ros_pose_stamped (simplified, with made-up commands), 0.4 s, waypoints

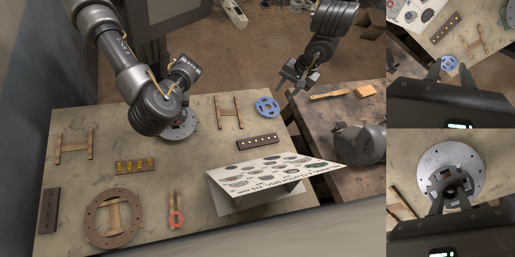R 293 -112 112, 0 0 -100, -60 -80 0, 32. L 550 200 309, 0 0 -100, -97 -22 0, 43. Base. Camera 672 -391 878, -31 34 -89, 61 79 9
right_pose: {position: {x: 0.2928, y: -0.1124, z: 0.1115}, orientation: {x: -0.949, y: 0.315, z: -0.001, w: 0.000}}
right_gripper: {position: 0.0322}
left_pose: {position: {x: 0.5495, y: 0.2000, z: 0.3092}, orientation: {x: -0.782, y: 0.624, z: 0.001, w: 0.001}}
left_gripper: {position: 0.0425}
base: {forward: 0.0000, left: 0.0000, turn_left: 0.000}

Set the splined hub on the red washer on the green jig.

right_pose: {position: {x: 0.2935, y: -0.1129, z: 0.0745}, orientation: {x: -0.949, y: 0.315, z: 0.004, w: -0.001}}
right_gripper: {position: 0.0000}
left_pose: {position: {x: 0.5495, y: 0.1997, z: 0.3092}, orientation: {x: -0.782, y: 0.624, z: 0.001, w: 0.001}}
